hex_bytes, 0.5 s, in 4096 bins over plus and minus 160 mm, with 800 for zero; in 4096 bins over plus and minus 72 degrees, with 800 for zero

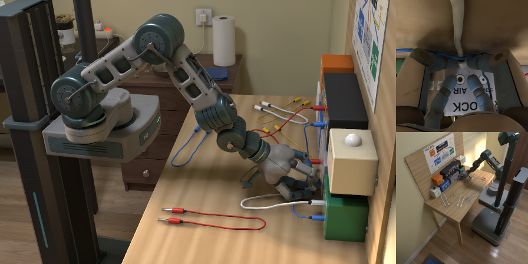R 256 744 1095, 77 64 6, 39 -54 74, 30, tips 0 -24 157, 23 0 157, 0 25 157, -25 0 157. Base. Camera 1551, -2 47 88, 100 5 0

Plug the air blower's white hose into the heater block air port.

8187DA827800800800E998008767E07788007C78007677D089A8007CF800800800
